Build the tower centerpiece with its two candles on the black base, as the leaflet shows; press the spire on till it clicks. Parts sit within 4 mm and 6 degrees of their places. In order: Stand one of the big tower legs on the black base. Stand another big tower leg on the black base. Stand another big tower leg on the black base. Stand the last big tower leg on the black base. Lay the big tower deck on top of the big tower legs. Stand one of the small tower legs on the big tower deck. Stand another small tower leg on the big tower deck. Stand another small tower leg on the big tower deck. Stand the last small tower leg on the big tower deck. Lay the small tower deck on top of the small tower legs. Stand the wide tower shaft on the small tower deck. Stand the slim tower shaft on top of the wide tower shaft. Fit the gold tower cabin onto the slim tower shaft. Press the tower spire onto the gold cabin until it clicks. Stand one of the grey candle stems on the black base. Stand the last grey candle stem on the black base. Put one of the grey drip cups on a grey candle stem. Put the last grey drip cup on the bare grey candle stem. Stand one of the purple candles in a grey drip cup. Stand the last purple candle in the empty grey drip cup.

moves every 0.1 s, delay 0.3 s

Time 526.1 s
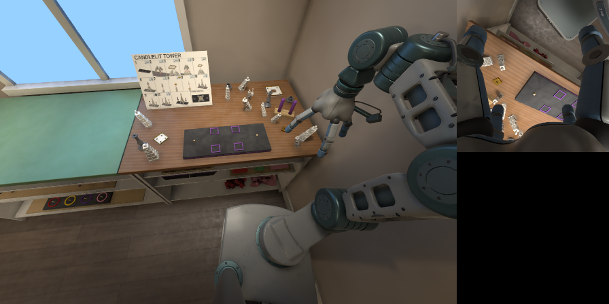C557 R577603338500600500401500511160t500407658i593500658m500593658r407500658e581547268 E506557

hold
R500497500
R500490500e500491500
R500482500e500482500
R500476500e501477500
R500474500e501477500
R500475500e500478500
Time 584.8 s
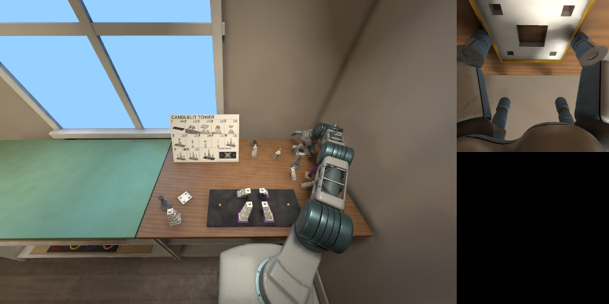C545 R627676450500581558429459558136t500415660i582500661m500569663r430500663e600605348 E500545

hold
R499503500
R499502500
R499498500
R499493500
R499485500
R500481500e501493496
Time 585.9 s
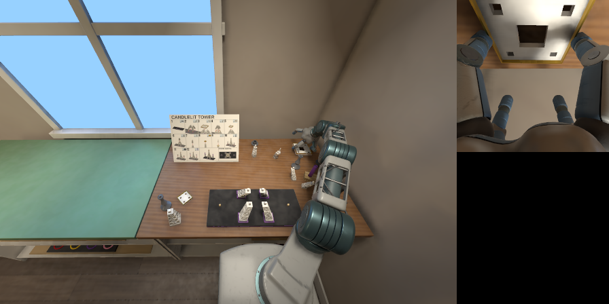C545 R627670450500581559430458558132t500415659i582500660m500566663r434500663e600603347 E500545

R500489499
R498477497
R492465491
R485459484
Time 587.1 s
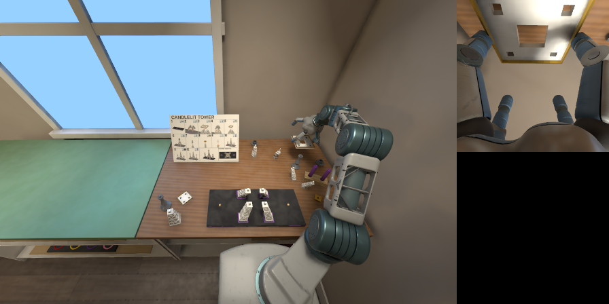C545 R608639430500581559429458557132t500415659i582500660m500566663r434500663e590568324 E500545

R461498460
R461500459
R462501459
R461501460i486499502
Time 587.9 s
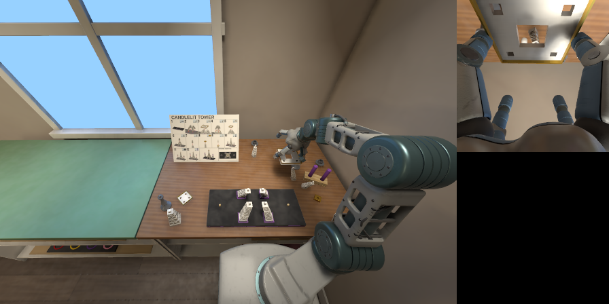C545 R574636393500581558429459557132t500415659i582500660m500566663r434500663e578552291 E500545

R461501459i486499503
R461501459i485499503
R461502460i485499503
R461502461498499501500i485499503e512500493
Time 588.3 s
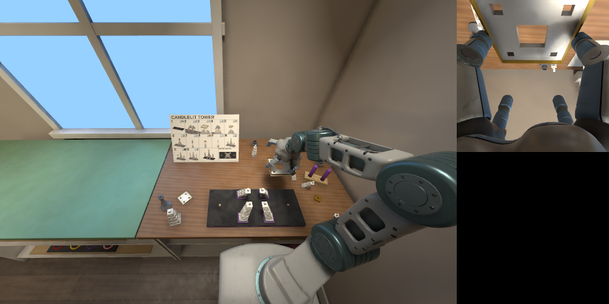C545 R557636375500582558428460557132t500415659i582500660m500566663r434500663e578551278 E500545

R462503461i485499503e506497498
R463504460i485499503e501498503
R466506468i485499503e499500508
R473509475i485499503
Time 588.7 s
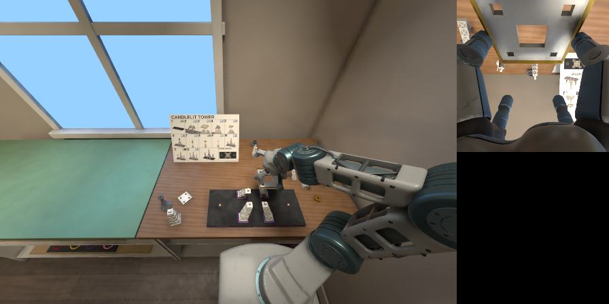C545 R543637360499582557428460557132t500415659i582500660m500566663r434500663e583551274 E500545

R484512484i485499503
R493514493i485499503
R498510498i485499503
Ri485499503
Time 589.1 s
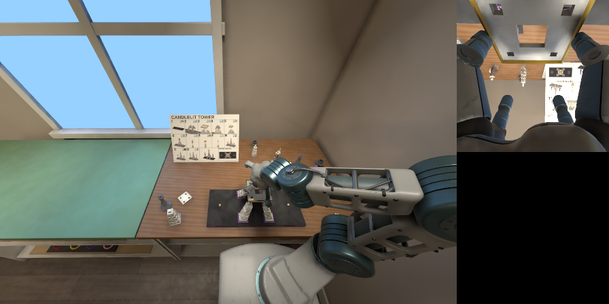C545 R532641349499582557428460557132t500415659i582500660m500566663r434500663e581551277 E500545

Ri485499503
R500500500i485499503
Ri485499503
R500501500i485499503
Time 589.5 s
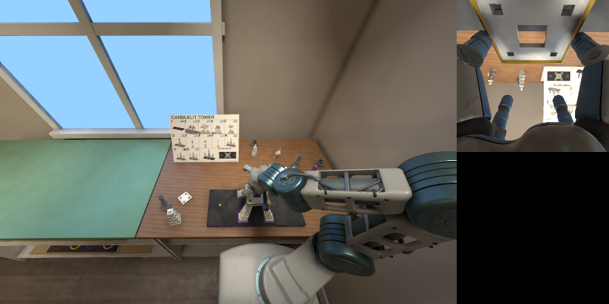C545 R532643348498582557428460557132t500415659i582500660m500566663r434500663e580551278 E500545

R500502501499500499500i485499503
R501503501i485499503
R500503500i485499503
R500504499i485499503
R500504500i485499503
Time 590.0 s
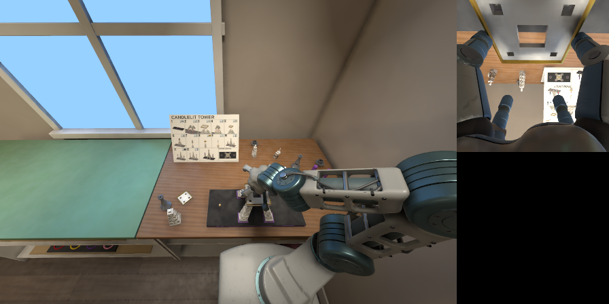C545 R532644348499583556428461557132t500415659i582500660m500566663r434500663e579551278 E500545

R500505500i485499503
R500506500i485499503e495500498
R500506500i485499503e493500497
R500506499i485499503e494500497
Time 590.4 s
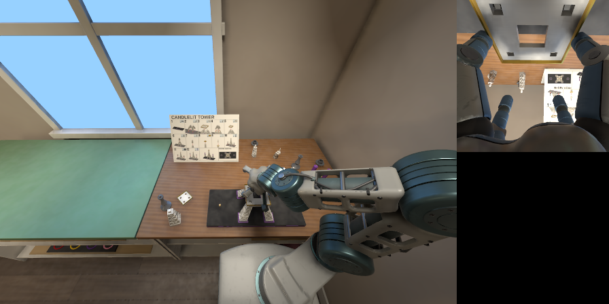C545 R532647348499583556428461557132t500415659i582500660m500566663r434500663e578551279 E500545

R500506500i485499503
R500505500i485499503
R500503500i485499503
Ri485499503
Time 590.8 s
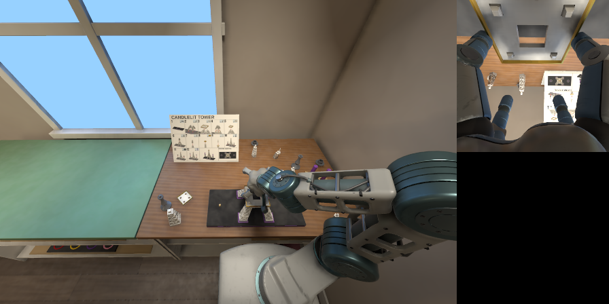C545 R532649348499583556428461557132t500415659i582500660m500566663r434500663e575551278 E500545

Ri485499503
Ri485499503
Rt500507502i489499502
Rt500502501i496500501
Rt500499500i501500500m500501500r499500500
Rt500497501i503500501m500504501r496500501
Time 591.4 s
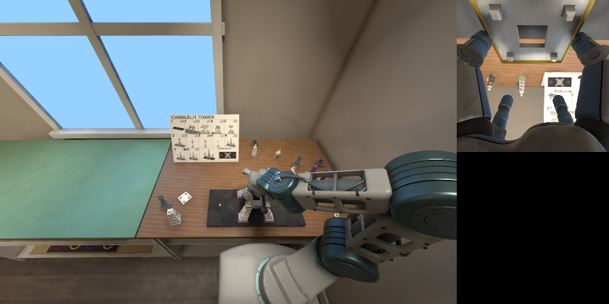C545 R532650348499583556428461557133t500414659i583500660m500566663r434500663e575551278 E500545

R500500501t500500501i501500500m500501500r499500500
R500499501t500499500i502500500m500503500r497500500
R500497501m500503501r497500501
R500489500t500499500i501500501m500503501r497500501
R501480500499499500500i500500501
R506474507496493496500t500498500i502500500m500509499r490500499
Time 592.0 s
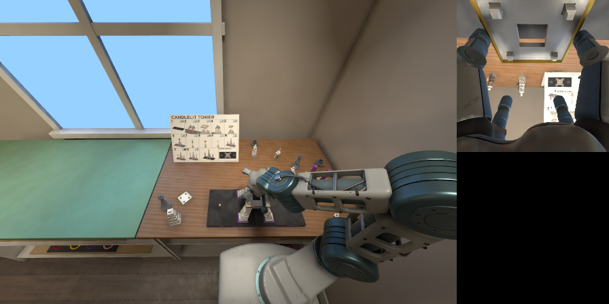C545 R532649349499583556428461557139t500412659i586500660m500570663r431500663e575551278 E500545

R511474518493486491500t500497499i504500498m500515497r484500497
R519484532491482489500t500497498i505500497m500517495r483500495
R526495543490481489500t500503498i499500497m500509494r491500494
R531503548490481490500t500510499i492500498m500498496r502500496
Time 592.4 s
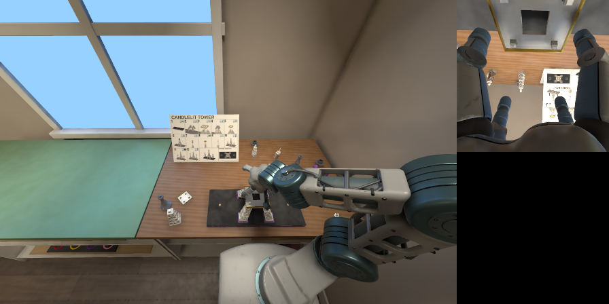C545 R534640352499586551420469551149t500410659i588500660m500578663r422500663e581551276 E500545

R532506548491480491500t500511499i490500499m500494498r506500498
R532509548491479492500t500511500i489500500m500490499r510500499
R531511547491479493500t500511500i489500500m500489500r511500500
R531512547491479493500t500512500i488500500m500489500r511500500
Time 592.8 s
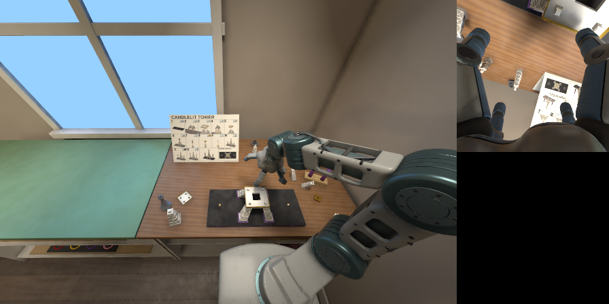C545 R546640370499593537405488528146t500418658i583500658m500583658r417500658e574551286 E500545

R531512547491479494500t500511500i489500500m500489500r511500500
R530513547491479495500t500511500i489500500m500489500r511500500
R530515547491479495500t500512500i489500500m500489500r511500500
R529515546492479496500t500512500i489500500m500489500r511500500
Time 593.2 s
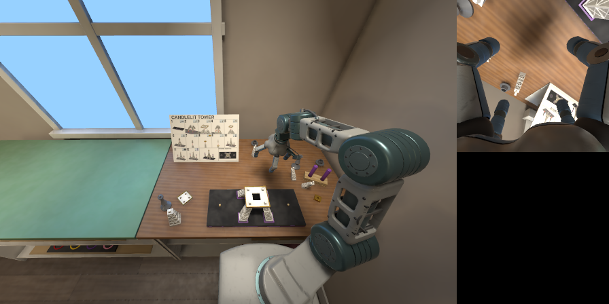C545 R558644388499597524400499501123t500430658i572500658m500572658r428500658e571557309 E500545

R527515543492480497500t500512500i489500500m500489500r511500500e504538554
R524516537493482498500t500512500i488500500m500488500r511500500
R519517530494485499500t500512500i488500500m500488500r512500500
R511517518496490499500t500512500i488500500m500488500r512500500
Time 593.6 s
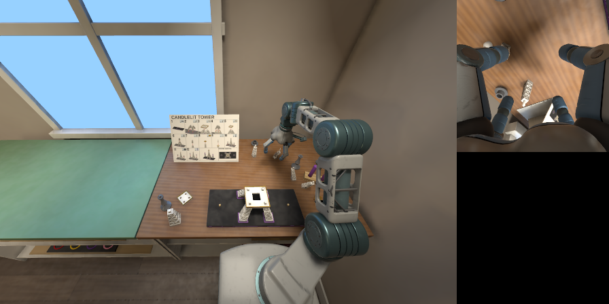C545 R572651409499600507406502466092t500446658i558500658m500558658r442500658e573571334 E500545

R504516508498494499500t500513500i488500500m500487500r513500500
R501509502t500513500i487500500m500487500r513500500
Rt500513500i487500500m500487500r513500500
Rt500506500i487500500m500487500r513500500
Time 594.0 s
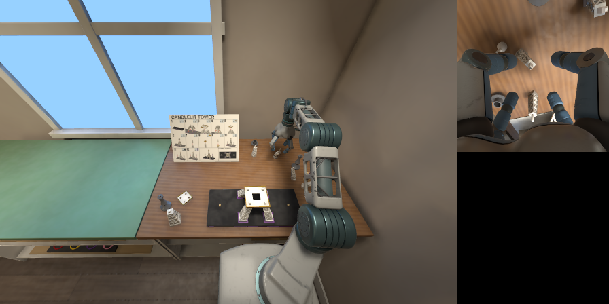C545 R578658417500600499413499451063t500461658i544500658m500544658r456500658e573582347 E500545

Rt500506500i489500500m500492500r512500500
Rt500511496i485500494m500484494r516500494
Rt500503499i497500499m500496499r504500499
R500501500t500499500i499500500
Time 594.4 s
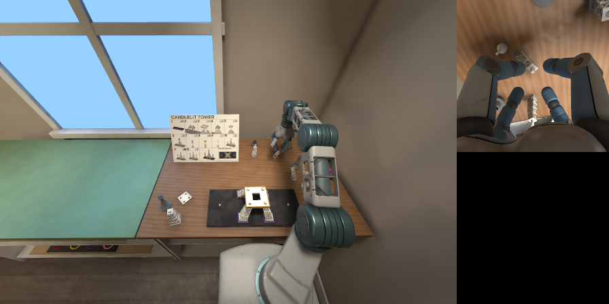C545 R577659418500600500413500450037t500473658i529500658m500529658r471500658e573582347 E500545

R500506500t500496502m500503502
R500511500
R500514500
R500514500
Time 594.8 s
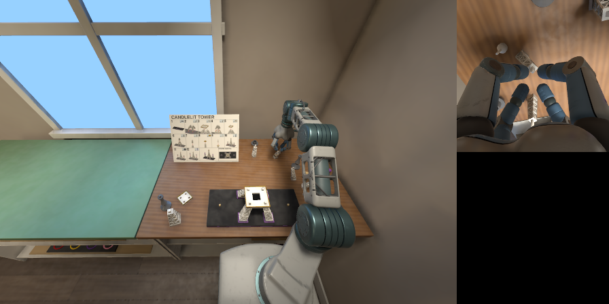C545 R577660418500600500413500450028t500477657i524500656m500524656r476500656e573582347 E500545

R500512500
R501509500
hold
R500501500
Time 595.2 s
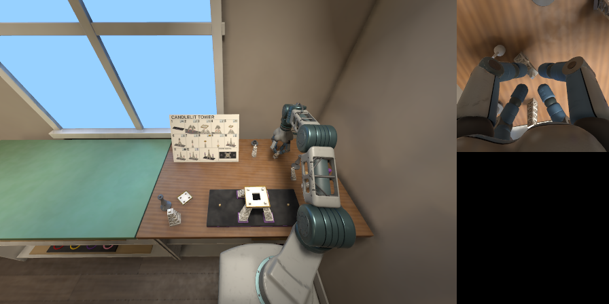C545 R577665418500600500413500450030t500475658i524500657m500525657r475500657e573584348 E500545

Rt500503500i499500501m500498501r501500501
Rt500505500i496500501m500496501r504500501
Rt500505500i496500500m500495500r504500500
Rt500505500i494500500m500494500r506500500
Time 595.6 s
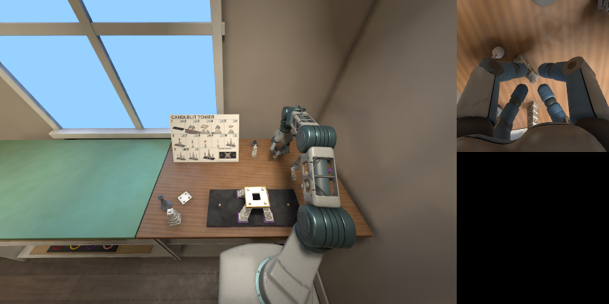C545 R577667418500600500413500450030t500476658i524500657m500525657r475500657e573585348 E500545

Rt500505500i494500500m500494500r506500500
Rt500505500i495500500m500494500r505500500
Rt500506500i494500500m500494500r506500500
Rt500506500i494500500m500494500r506500500
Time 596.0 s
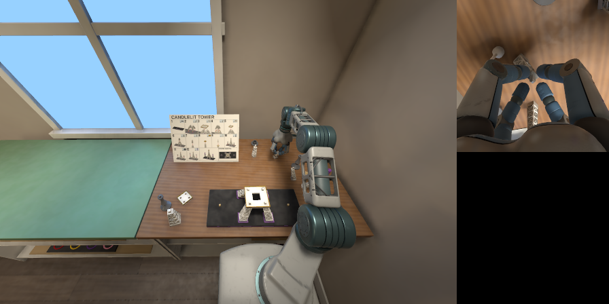C545 R577667418500600500413500450017t500483658i518500658m500518658r481500658e573585348 E500545

Rt500506500i494500500m500494500r506500500
Rt500506500i494500500m500494500r506500500
Rt500501499i493500499m500499499r506500499
Rt500511493i484500491m500483490r516500491
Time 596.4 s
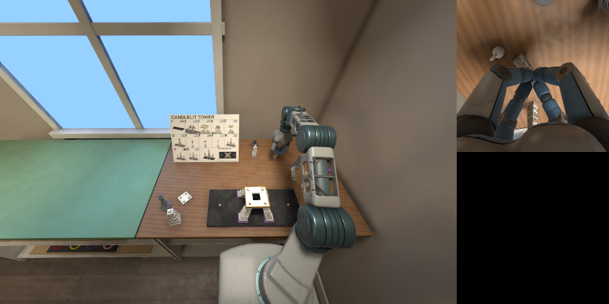C545 R577667418500600500413500450005t500489658i513500658m500513658r487500658e573585348 E500545

Rt500524483i466500473m500463472r534500473
Rt500535472i453500452m500451452r547500453
Rt500535471i452500450m500450449r548500450
R500497500t500534472i453500451m500451450r547500451
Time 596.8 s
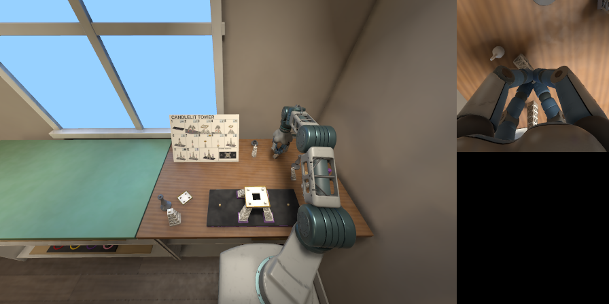C545 R577667418500600500413500450001t500491657i510500658m500511658r490500658e573585348 E500545

R500493500
R500489500
R500486500
R500488500
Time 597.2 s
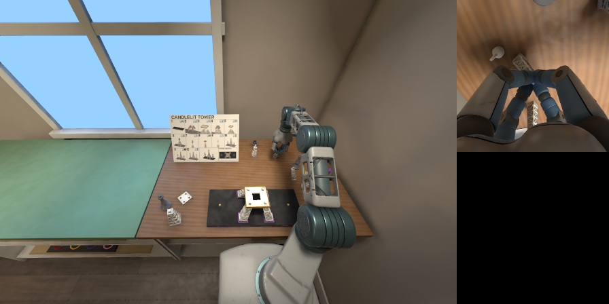C545 R577666418500600500413500450000t500492656i509500657m500510658r491500657e573584348 E500545

R500494500500499500500
hold
hold
R498490498500502500500
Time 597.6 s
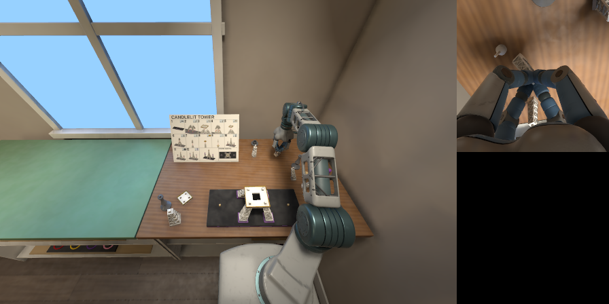C545 R578662418500600500413500450000t500492656i509500657m500510658r491500657e573583347 E500545

R496480494500503500500
R490474481500505501500
R484475468500507501500
R480476459500508501500
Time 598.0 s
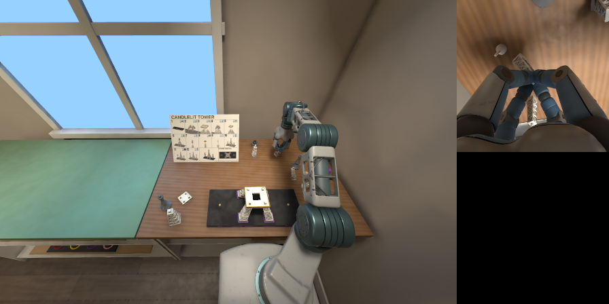C545 R577657417500600500413500452000t500492656i509500657m500510658r491500657e572580345 E500545

R477477456499508501500
R476479454499509501500t500533474
R476480454499509501500
R475481453499509501500
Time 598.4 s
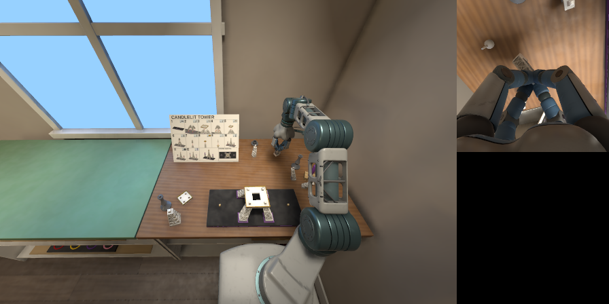C545 R569647401499600500408499461000t500492656i509500657m500510658r491500657e571567330 E500545

R475482453499508501500e502484459
R475483453498508501500
R476483452498509502500
R474486453499509502500
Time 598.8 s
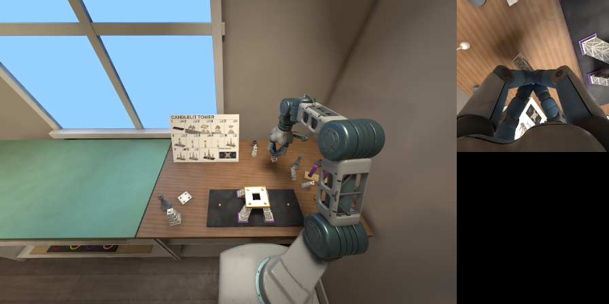C545 R558639381498600501404499474000t500492656i509500657m500510658r491500657e571557311 E500545

R474488452499509501500
R475491452498508501500
R476495455498508501500
R478498460499507501500
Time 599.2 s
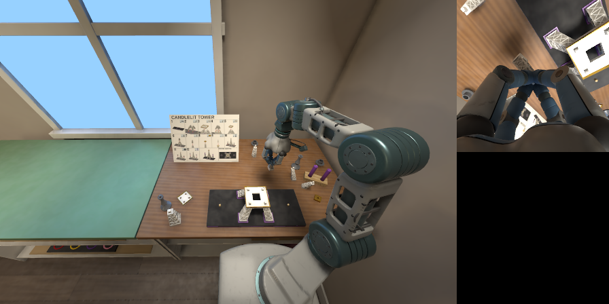C545 R547633361497600501401497487000t500492656i509500657m500510658r491500657e572552294 E500545

R482500467499506501500
R488505479499504501500
R494509490499502501500
R498507496
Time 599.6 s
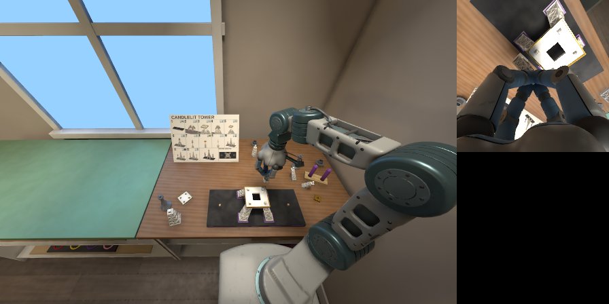C545 R538632344496600501400496497000t500492656i509500657m500510658r491500657e576551282 E500545

hold
R500500500499500500500
hold
hold
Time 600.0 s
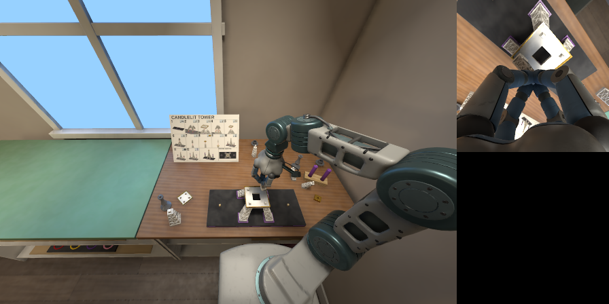C545 R537634341495600500400495499000t500492656i509500657m500510658r491500657e576551281 E500545

R500501500t500532475i453501450m500451449r547501451
R500502500
R500503500
R500504500
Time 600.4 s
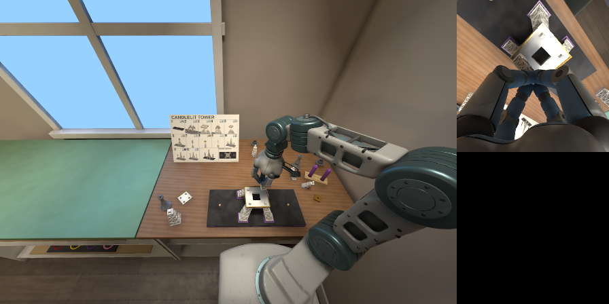C545 R537634341495600499400495499000t500492656i509500657m500510658r491500657e576551282 E500545

R500504500
R500505500
R500505500
R500504500
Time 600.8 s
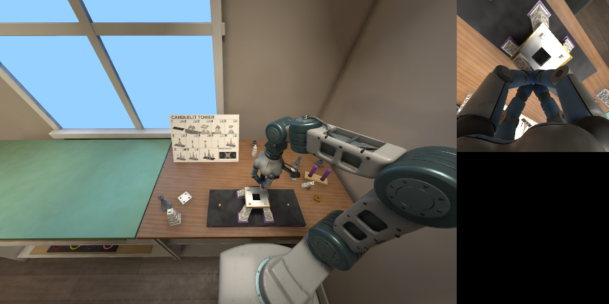C545 R537636341495600499400495499000t500492656i509500657m500510658r491500657e576551282 E500545

R500504500
R500504500
hold
hold
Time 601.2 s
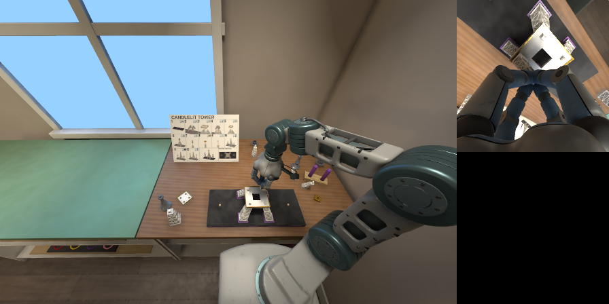C545 R537638341495600499400495499000t500492656i509500657m500510658r491500657e576551283 E500545

hold
Rt500517489i471501479m500470479r529501479
Rt500501500i501500500m500501500r501500500
Rt500498500i502500500m500502500r498500500
Rt500496500i504500500m500504500r496500500
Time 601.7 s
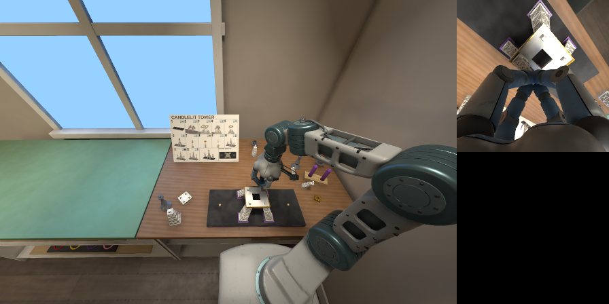C545 R537639341495600499400495499000t500492657i509500657m500510658r490500657e576551283 E500545

R500501500t500493499i507500499m500506499r493500499
Rt500492500i507500499m500506499r493500499
Rt500495501i505500500m500504500r496500500
Rt500498501i502500500m500501500
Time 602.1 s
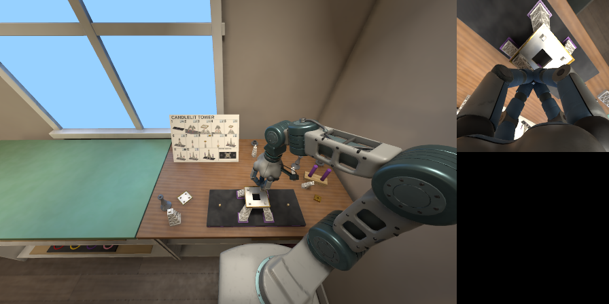C545 R537639341495600499400495499009t500487657i514500658m500515658r486500658e576551283 E500545

R500494500
R501484500
R508480505t500494500i506500500m500506500r494500500
R520484516
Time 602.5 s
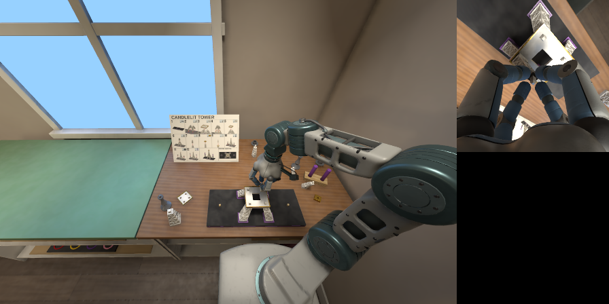C545 R537639341495600499400495499018t500482658i518500657m500518658r482500658e576551283 E500545

R531493526500501500500
R538502532500501499500t500498500
R541509533
R542513534501501498500
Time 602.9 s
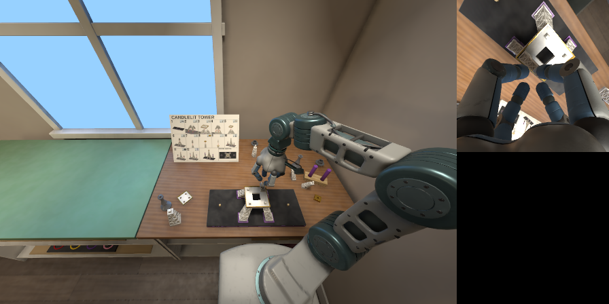C545 R542632345495600499400495499027t500477658i523500657m500523658r477500658e576551283 E500545

R541517534
R540520533501501498500
R540521533
R540522532501501498500
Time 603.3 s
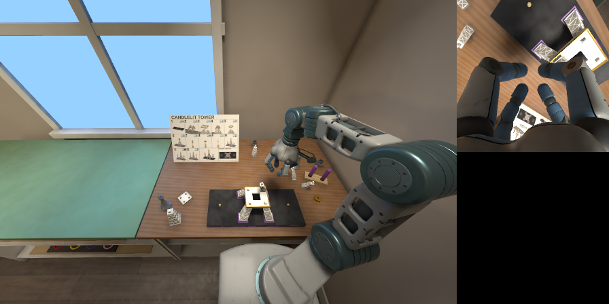C545 R562637361497600499400497501029t500476658i524500657m500524658r476500658e576552293 E500545

R539523531
R537524531501501498500e512518531
R533524528
R527523522501501499500
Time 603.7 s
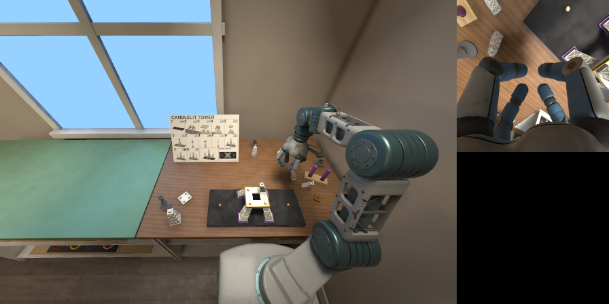C545 R577645373498600499400498502029t500476658i524500657m500524658r476500658e579557307 E500545

R518521516
R508519508
R503513503501500499500
R500506500
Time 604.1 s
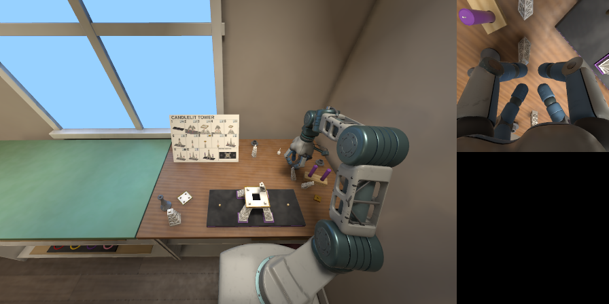C545 R591656384499600499400499503029t500476658i524500657m500524658r476500658e583564318 E500545

hold
hold
hold
R500505500
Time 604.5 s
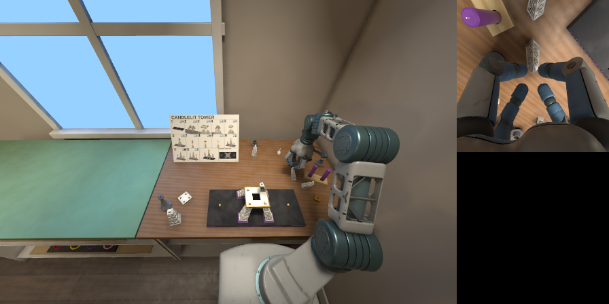C545 R592659385500600500400500503029t500476658i524500657m500524658r476500658e583565320 E500545

R500511500
R500515500
R500515500
R500512500
